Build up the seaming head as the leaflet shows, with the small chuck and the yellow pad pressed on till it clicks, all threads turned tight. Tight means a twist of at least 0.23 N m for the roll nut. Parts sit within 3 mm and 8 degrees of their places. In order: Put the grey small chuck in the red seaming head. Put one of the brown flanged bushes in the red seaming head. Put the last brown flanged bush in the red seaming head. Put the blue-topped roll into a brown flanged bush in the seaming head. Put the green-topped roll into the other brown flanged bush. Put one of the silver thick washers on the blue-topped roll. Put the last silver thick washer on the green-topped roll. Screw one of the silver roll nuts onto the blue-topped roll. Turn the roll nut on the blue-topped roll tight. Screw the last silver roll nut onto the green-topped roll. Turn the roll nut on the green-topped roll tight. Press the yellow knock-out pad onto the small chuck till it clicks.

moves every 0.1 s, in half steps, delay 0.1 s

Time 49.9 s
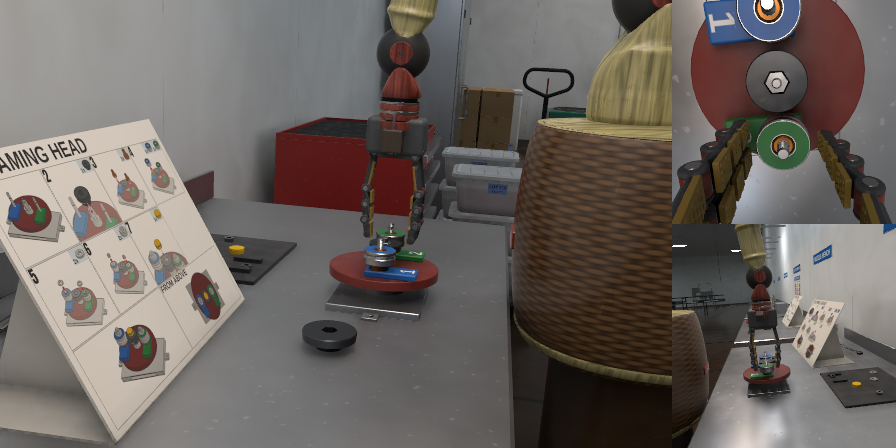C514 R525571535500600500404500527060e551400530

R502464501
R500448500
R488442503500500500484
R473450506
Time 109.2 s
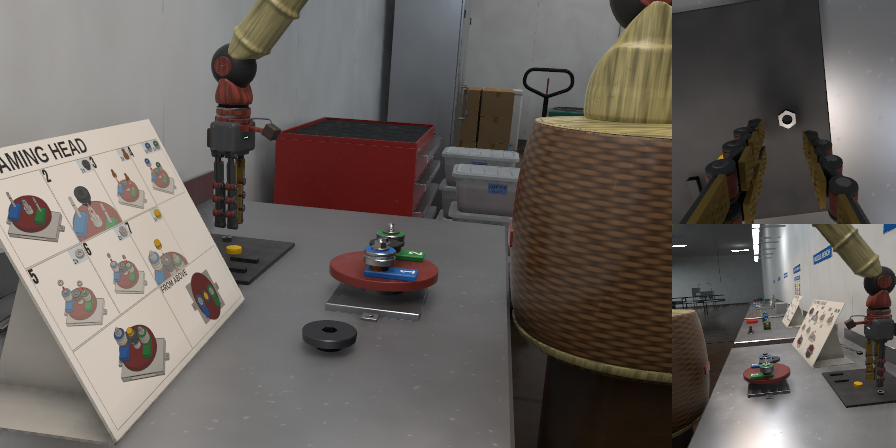C514 R452582585501600499529501596034e521438556

R497504503502490501500
R501500498501496502500
hold
R502496499
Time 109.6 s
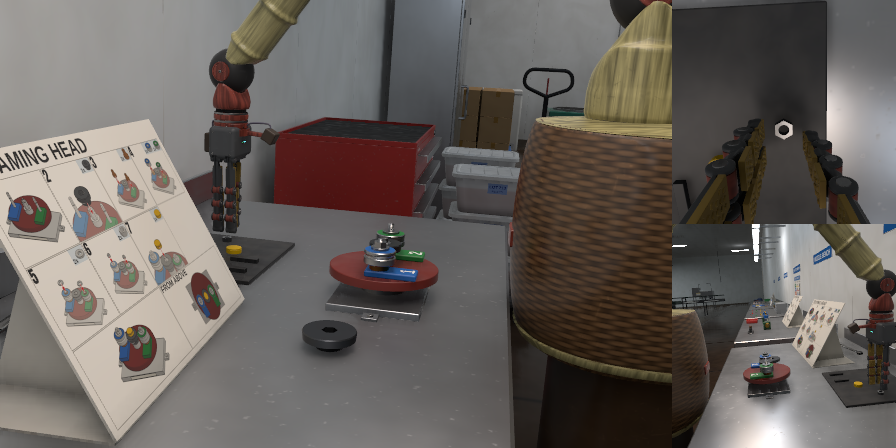C514 R452583585500600500524500597034e521438557

hold
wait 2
R501496498
hold
hold
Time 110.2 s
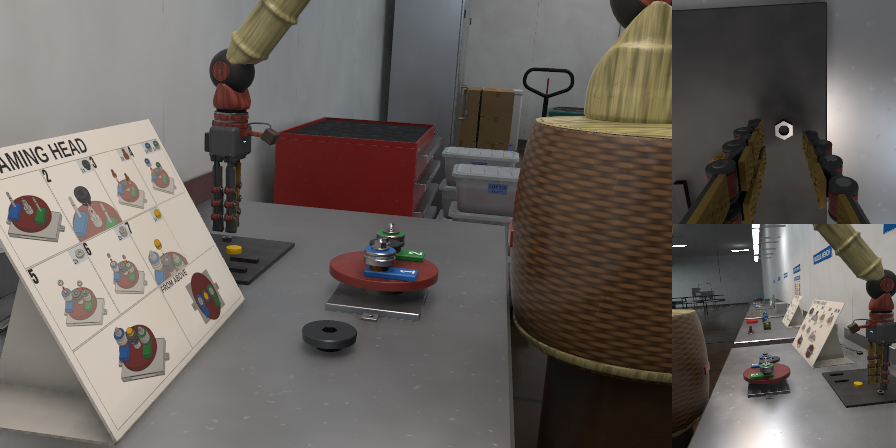C514 R452583585500600500524500597034e521439557

hold
R502502499
R502510499
R504520499
R502520499
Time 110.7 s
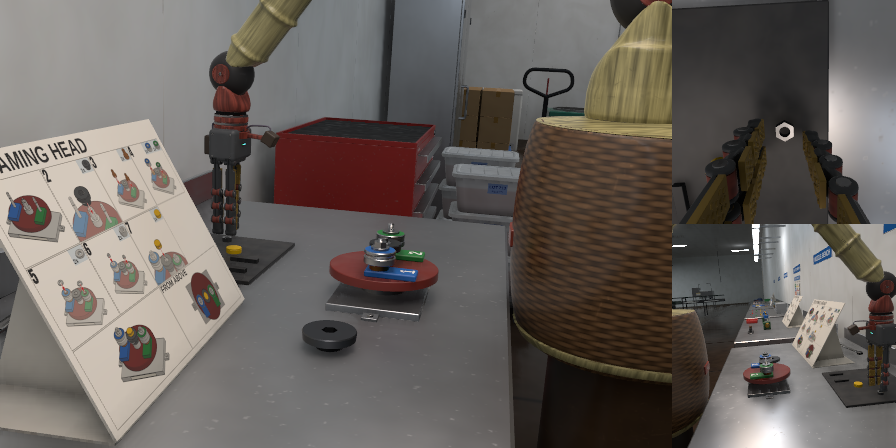C514 R452585585500600500524500597034e520440557

R502516499
R502508501501502502473
R504506499
R504502499
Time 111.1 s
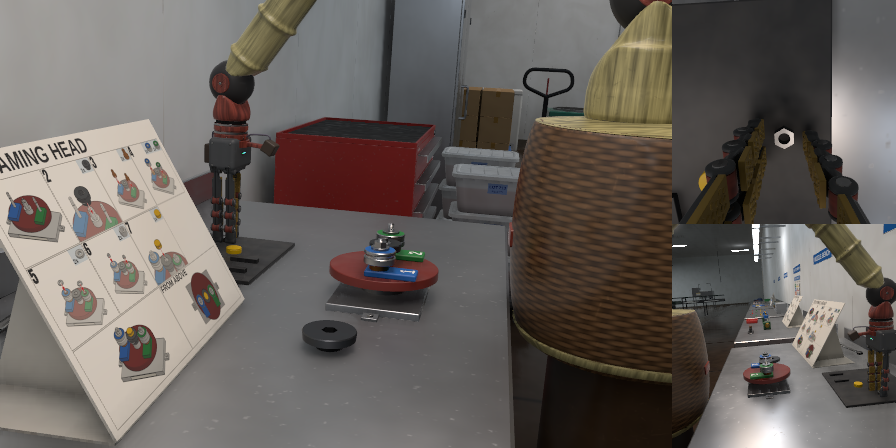C514 R452588585500600500525500597034e520443557

hold
hold
hold
hold
